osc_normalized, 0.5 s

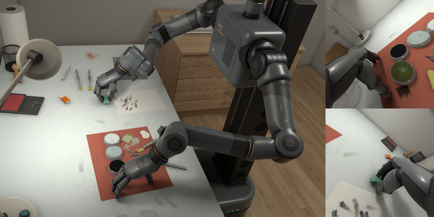R 590 -50 20, 0 0 -100, 100 -8 0, 14, tips 16 32 124, 25 63 125, 6 62 125, -13 41 63. L 564 404 17, 3 1 -100, -100 -7 -3, 96, tips 17 13 122, 29 -106 123, 6 -107 125, -18 -107 121. Camera 743 1030 854, -28 -73 -62, -96 26 12

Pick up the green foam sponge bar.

[-0.079, 0.113, 0.272, 0.001, 0.000, 0.013, 1.00, 0.000, 0.000, 0.000, 0.000, 0.000, 0.000, 0.000, 0.000, 0.000, 0.000, -0.004, 0.008, 0.002, 0.000, -0.016, 0.000, 0.000, 0.000, -1.00, 0.000, 0.000, 0.000, 0.000, 0.000, 0.000, 0.000, 0.000, 0.000, 0.000, 0.000, 0.000]
